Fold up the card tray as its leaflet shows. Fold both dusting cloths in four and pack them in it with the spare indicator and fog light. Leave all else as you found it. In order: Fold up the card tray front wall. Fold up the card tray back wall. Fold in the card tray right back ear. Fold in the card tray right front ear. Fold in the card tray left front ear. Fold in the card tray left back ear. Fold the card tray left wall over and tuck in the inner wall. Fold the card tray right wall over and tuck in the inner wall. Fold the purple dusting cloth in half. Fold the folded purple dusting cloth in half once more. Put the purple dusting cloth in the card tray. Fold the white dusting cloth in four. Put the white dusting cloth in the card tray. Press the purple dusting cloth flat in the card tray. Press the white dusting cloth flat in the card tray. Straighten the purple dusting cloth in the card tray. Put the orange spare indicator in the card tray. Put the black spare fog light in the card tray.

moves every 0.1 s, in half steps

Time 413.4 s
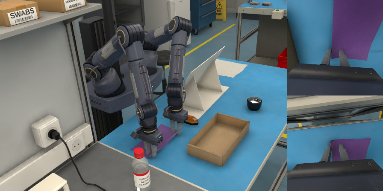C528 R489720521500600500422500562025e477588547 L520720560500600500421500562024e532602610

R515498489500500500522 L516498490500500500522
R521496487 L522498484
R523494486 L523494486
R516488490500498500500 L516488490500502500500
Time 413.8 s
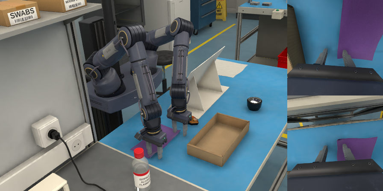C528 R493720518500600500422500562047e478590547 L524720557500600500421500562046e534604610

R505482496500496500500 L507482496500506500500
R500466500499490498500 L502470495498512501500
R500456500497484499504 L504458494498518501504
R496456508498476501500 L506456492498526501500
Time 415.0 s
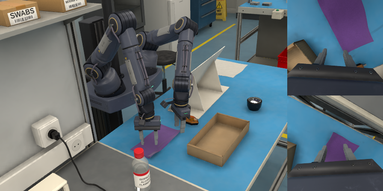C528 R487708525501600492400502509051e470577554 L523708549492600499469499595050e540605614

R485494524494466502500 L491494492498532507500
R482494523496466499500 L490494491498534505500
R482496523496468499500 L489494491498532505500
R482496523494466502500 L488496489498532505500
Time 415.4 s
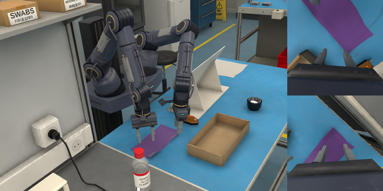C528 R484707530503599489401501484051e468575555 L521707547488599500494499600050e542608614

R486494526494466502500 L486498490499534504500
R488496527496468499500 L482502491499532504500
R492500532496466499500 L475504494499532504500
R500506538496466499500 L473506494499534504500
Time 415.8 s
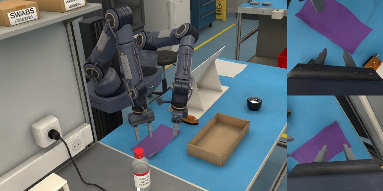C528 R482707535506599487407501463051e467573558 L518708545485599503515500599050e541613611

R506508542495468498500 L468510494501534504500
R509510545495468498500 L468512494501532504500
R512512547497466497500 L466510493501532504500
R512514549497466499500 L468510494501534504500
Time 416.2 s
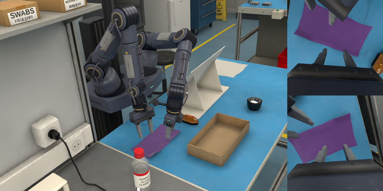C528 R484710545511598486421501439051e473574561 L510710543484598508541499591050e538618607

R512512549497466497500 L468510494501534504500
R513510544497470497500 L471510495501530502500
R511510539497474497500 L475508496501524502500
R506506525497482499500 L482504498499518503500
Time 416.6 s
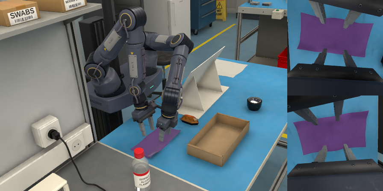C528 R487712553516598487435500424051e480577567 L505712542484598512559500581050e533622603

R504504518500488500500 L491502499499510503500
L496500501500504500500
R499500504
L499498503
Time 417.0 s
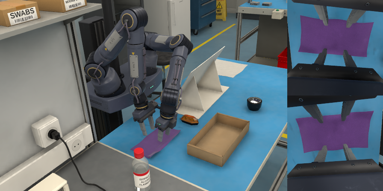C528 R487713554516598487438500421051e481577568 L504713541484598513562500579050e532623603

hold
hold
R499502503 L501502502
R499506503498500501505 L501506502500500500505
R501514502 L499514503e504518501
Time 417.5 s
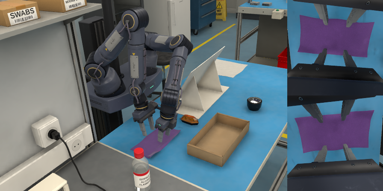C528 R487714554516598487438500421051e482578568 L504714541484598513562500579050e532623603

R501518502499500498508 L499518503500500500508
R498522501 L499522503
R498520501500500500510e525524498 L500520500
R499516503 L499516503
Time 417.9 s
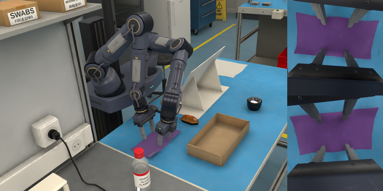C528 R487719554516598487438500422061e487583567 L504718541484598513562500579058e533627602

R501508502 L499510503
R501504502
hold
hold
hold
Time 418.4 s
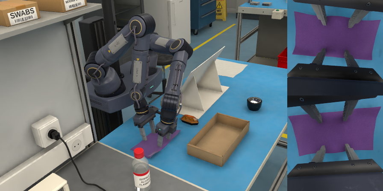C528 R487720554516598487438500422061e489585567 L504720541484598513562500579058e532628602

L501500502
R499500503 L501502502
R499504503 L499506503
L499506503
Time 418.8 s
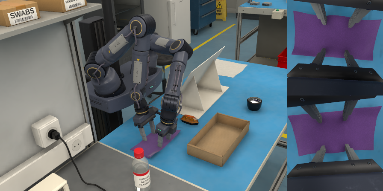C528 R487720554516598487438500422061e489585567 L504720541484598513562500579058e532629602

R498504501 L499506503
R498504501 L499506503
R501504502
R501504502
hold
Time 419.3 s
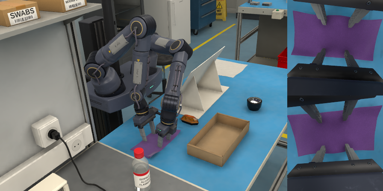C528 R487721554516598487438500422061e489586567 L504721541484598513562500579058e532629602

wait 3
R499504503500500500492 L499506503500500500494
hold
hold
R500502500
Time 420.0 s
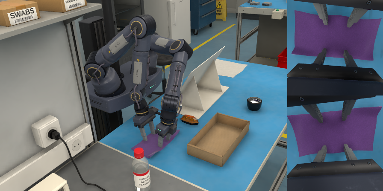C528 R487721554516598487438500422053e489586567 L504721541484598513562500579053e532629602

L499504503
hold
R501504502500500500493 L499504503500500500493
L499506504
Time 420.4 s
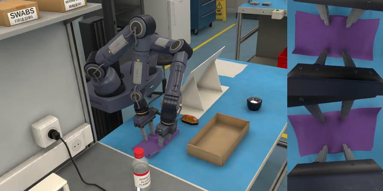C528 R487721554516598487438500422046e489586567 L504721541484598513562500579047e532629602

R499502503
hold
R499504503500500500493 L499504504500500500492
hold
L499506503
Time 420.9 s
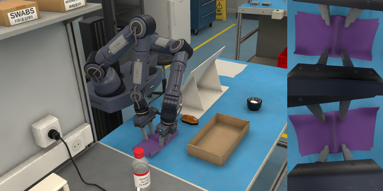C528 R487721554516598487438500422040e489586567 L504721541483598512562501579039e533629602

hold
R501502502500500500492 L499506503500500500492
hold
L499504504
R498504501
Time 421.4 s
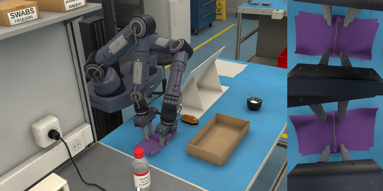C528 R487721554516598487438500422032e489586567 L504721541483598512562501579032e533629602

R498504501500500500493 L499506504502500499493
hold
R501502502
hold
R501504502500500500490 L499506504500500500490
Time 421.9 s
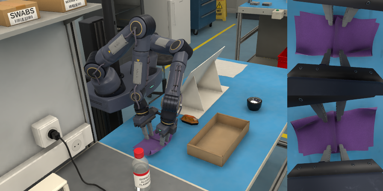C528 R487721554516598487438500422026e489586566 L504721541484598513562500579026e532629602

hold
L499506504502500499497
R499504503500500500497
R499504503500500500492 L499506504500502500492
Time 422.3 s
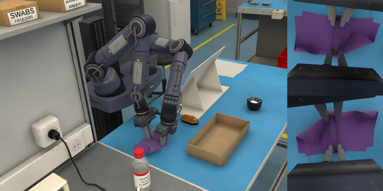C528 R487721554516598487438500422015e489586566 L504721541484598513562500579015e532629602

R499504503498500501493 L499506504500502500492
R499502503498498501495 L499504504500500500494
R499504503500498500495 L499506504502500499494
L499506503502500499494
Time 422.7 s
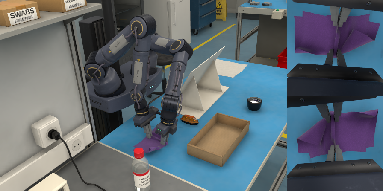C528 R487721554516598487438500421003e489586567 L504721541483598512562501578012e532629602

hold
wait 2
R498502501500500500515 L499506504500500500510
L499504504500500500506
hold
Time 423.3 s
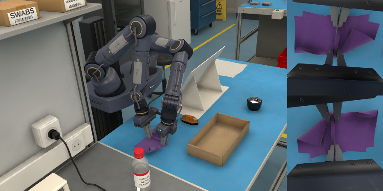C528 R487721554517598487438500421003e489586567 L504721541483598513562501579011e533629602

hold
L499504503
hold
hold
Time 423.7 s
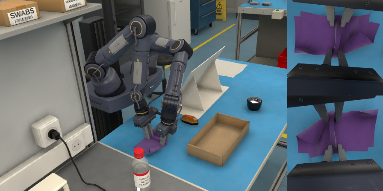C528 R487721554517598487438500421018e489586567 L504721541483598513562500579018e532629602

R499504503
R499504503500500500508 L499506503500500500508
R499502503
L499504503
hold
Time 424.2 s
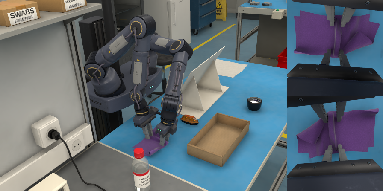C528 R487721554517598487438500421025e489586567 L504721541483598513562501579025e533629602

hold
hold
R499504503500500500508 L499506503499500498507
hold
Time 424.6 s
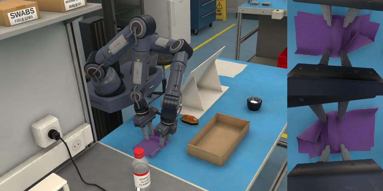C528 R487721554517598487438500422033e489586567 L504721541484598512562500579032e532629602

R499502503 L499504504
hold
R499504503500500500507 L499504503502500499508
hold
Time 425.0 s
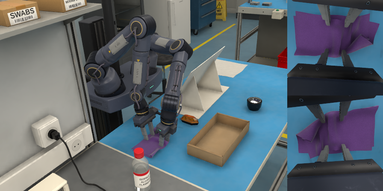C528 R487721554517598487438500422039e489586567 L504721541484598513562500579039e532629602

R498502501
hold
R499502503500500500508 L499506503500500500507
L499504503
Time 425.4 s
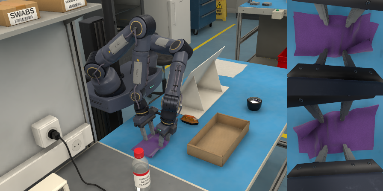C528 R487721554517598487438500422047e489586567 L504721541484598513562500579046e532629602

R499504503
L498504501500500500500
R499502503500500500507 L498504501500500500508
hold
hold
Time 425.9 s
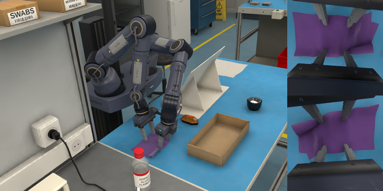C528 R487721554517598487438500422053e489586567 L504721541484598513562500578053e532629602

R498504501
R498504501500500500507 L499504503500500500506
hold
R499502503 L499506503
hold
L499504503
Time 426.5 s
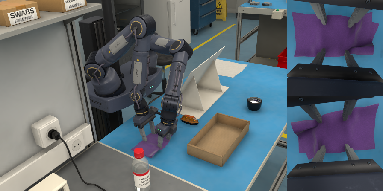C528 R487721554517598487438500422060e489586567 L504721541483598513562500578059e532629602

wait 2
R500498500 L499500503
R500492500500500500497 L496494501500500500497
R500478500 L496478501
R496464501500500500492 L496462501500500500493
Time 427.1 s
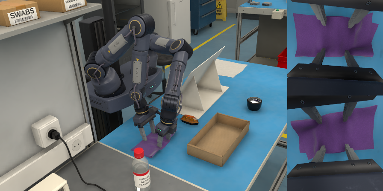C528 R487720554517598487438500422060e487584567 L504720541483598513562500578059e532628602

R489456499500500500493 L489454498
R478458493500500500492 L478458493501500497496
R465472484502500499500 L466472486
R455488479502500499495 L454488482502500499500
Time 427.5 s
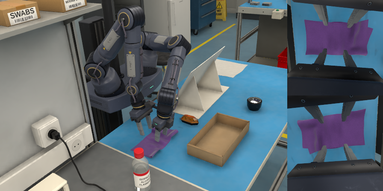C528 R484711553517598487438501421053e477575565 L501711540484598513562499578050e529623601

R450498477502500499500 L448498478504500499500
R450500477501500497500 L448500478503500497495
R448500478503500497497 L448502478
R451500479503500497495 L451500479501500497500
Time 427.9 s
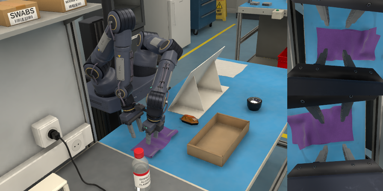C528 R472711547518598490438503422045e468575554 L489711534486598515562497578045e518627596

R454502482 L455500479502500499500
R461500484 L461500484502500499500
R473500490500500500500 L473500490
R483500493 L484500495500500500497
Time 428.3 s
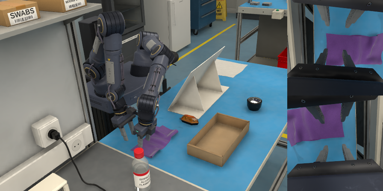C528 R464711543519598491438505422043e459576547 L480711530487598517562495578045e508631593

L494500500
R498498501500500500500
hold
hold
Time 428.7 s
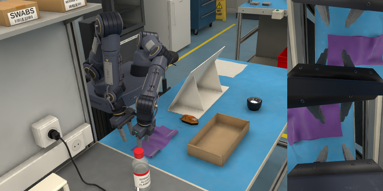C528 R463711542519598491438505422043e458576546 L480711530486598517562495578042e507632593

hold
hold
B504499500
L499498503 B515496500
B527492500
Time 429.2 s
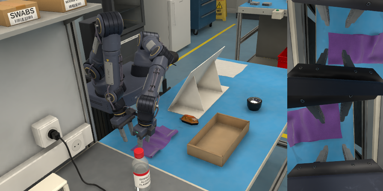C528 R465711540520598491438505422043e459576544 L482711527487598517562495578042e509632590

B531491500
B522494500
hold
hold
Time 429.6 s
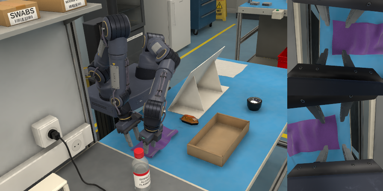C528 R470711533519598491438505422043e465575537 L487711520486598517562495578042e514631583

hold
hold
hold
hold
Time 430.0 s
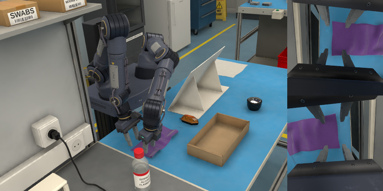C528 R470711533519598491438505422043e465576537 L486711520486598517562495578042e514632583

hold
R499502503 L499500504
R501506502 L501506504
R503512501500498500500 L503514503500498500500
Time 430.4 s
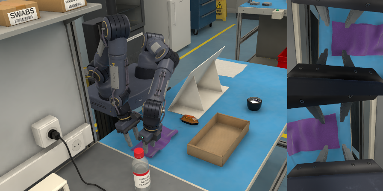C528 R470712533519598491438505421043e465576536 L487712520486598517562495578042e514632583

R501518504 L503518503
R501522504500498500500 L502520506500498500500
R501522502500498500497 L502520506499496498500
R501522502500496500500 L501522504
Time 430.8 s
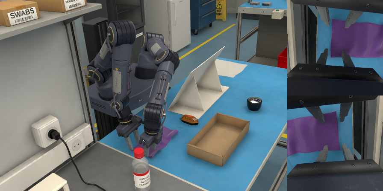C528 R471717533519598492440505420043e470582534 L487717521487598517560495580042e514634583

R503520503 L501520504
R503516503 L501514504500498500500
R501508502 L501508504
R499502503
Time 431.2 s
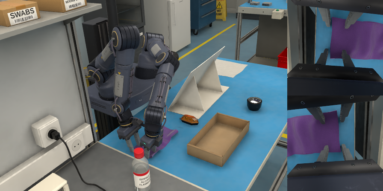C528 R471720533520598492441505420040e474586532 L487720521486598517559494580042e514636583

hold
L501498502
hold
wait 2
L499500504
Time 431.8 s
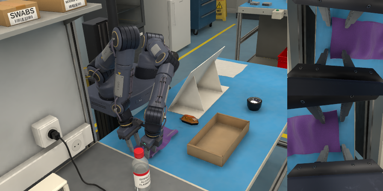C528 R471720533520598492441505420040e474586532 L487720521486598517559494580042e514637583

R501502502 L499502504
L501504502
R499504503 L501504502
L499504503
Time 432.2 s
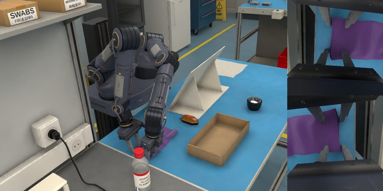C528 R471721533520598492441505420040e475587531 L488721521486598517559494581042e514637583

R501502502 L499506504
R501504502
L499504504
hold
R501502502
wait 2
R501502504500498500493 L499504504500500500491
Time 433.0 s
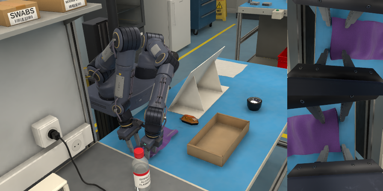C528 R471721533519598492440505420040e475587531 L488721521486598516559495581042e514637583

R502502506 L500504506
R502502506501500497489 L503504508500500500487
R504502507 L503504509502500499500
R505502509501500497485 L503504509502500499482
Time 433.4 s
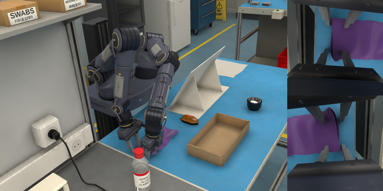C528 R471721533520598492440506420033e474587531 L488721521486598516559495581042e515637583

R506500511 L504504511504500499500
R503500508502500499496 L504504511503500497493
R503502508 L503504509
R503502508502500499495 L503504509501500497495
